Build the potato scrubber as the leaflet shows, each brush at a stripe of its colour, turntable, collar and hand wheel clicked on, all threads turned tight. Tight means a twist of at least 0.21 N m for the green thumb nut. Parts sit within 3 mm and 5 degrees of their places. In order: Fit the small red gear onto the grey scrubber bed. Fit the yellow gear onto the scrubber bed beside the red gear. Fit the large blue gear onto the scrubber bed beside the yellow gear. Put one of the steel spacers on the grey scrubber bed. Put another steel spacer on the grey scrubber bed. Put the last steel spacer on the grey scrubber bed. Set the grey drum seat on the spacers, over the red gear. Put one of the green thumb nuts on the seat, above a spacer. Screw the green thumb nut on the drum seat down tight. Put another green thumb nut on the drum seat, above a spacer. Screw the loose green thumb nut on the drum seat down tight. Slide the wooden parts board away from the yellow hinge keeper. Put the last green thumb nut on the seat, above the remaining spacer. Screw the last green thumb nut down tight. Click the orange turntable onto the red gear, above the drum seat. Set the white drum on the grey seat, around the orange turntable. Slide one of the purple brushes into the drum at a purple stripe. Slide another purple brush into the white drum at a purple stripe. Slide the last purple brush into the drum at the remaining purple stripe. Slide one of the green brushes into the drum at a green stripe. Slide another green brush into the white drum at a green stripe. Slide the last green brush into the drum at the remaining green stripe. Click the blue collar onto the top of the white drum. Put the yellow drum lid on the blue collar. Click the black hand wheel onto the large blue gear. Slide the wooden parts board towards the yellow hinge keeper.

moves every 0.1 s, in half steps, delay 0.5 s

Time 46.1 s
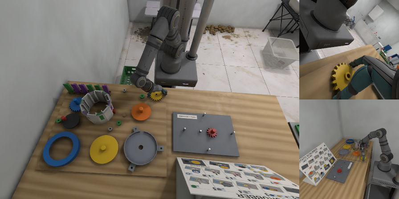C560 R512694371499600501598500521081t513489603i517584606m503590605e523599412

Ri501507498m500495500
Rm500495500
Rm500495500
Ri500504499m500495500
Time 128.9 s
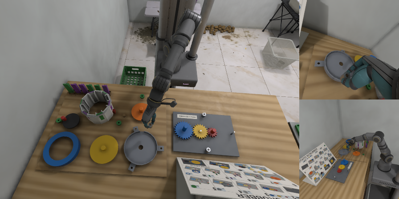C560 R504672313513598486428500430006t513527604i513553605m505537553e546600405

R652496491500450500500
R652498491500448500500
R650498491500448498500
R650500491500448498500e524510482
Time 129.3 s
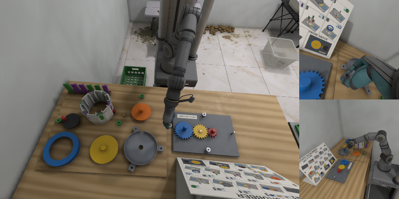C560 R530671312517598491453500412006t513527604i513553605m505537553e546597412

R650502491500448498500
R652504491500448498500
R652506491500448500500
R650508491500450498500
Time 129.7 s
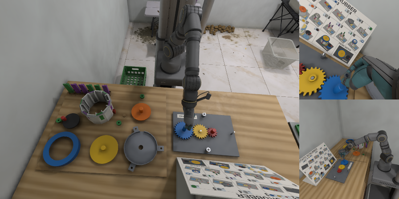C560 R554671310518598496478500402006t513527604i513553605m505537553e548598412

R650512491500450498500
R644516491500452498500
R634522491500454498500
R606532493500464498500
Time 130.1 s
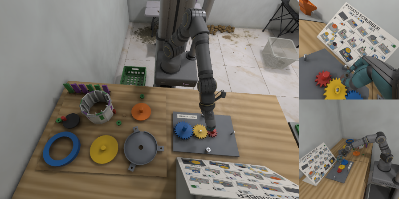C560 R574671309519598500502500400006t513527604i513553605m505537553e551599409

R572538495500474498500
R538530498
R516518498
hold
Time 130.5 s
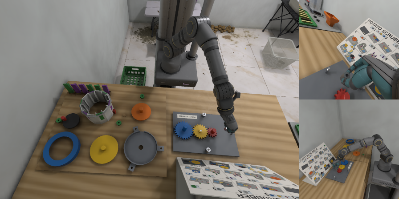C560 R597673308518598505528500404006t513527604i513553605m505537553e556604402

hold
hold
hold
hold
